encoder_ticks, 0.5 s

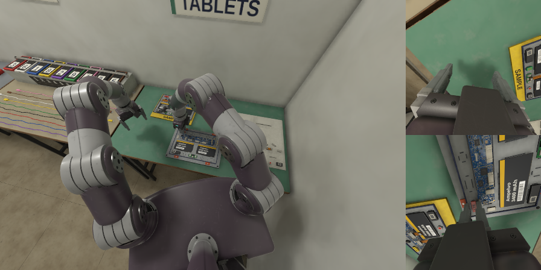R joints -24 42 20 79 0 39 140, 481 3 33, 0 0 -100, -90 44 0, 15. L joints 6 41 17 73 0 49 23, 546 243 87, 1 0 -100, 50 -87 1, 94. Torso joints 682. Base. Camera 11 -13 722, 51 -11 -85, -21 -98 0
1770,2529,2272,2948,2052,2489,3644,15,2121,2512,2239,2876,2052,2606,2311,94,682,0,0,2048

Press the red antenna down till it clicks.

1770,2531,2269,2945,2051,2493,3645,0,2121,2512,2240,2876,2052,2606,2311,94,682,0,0,2048
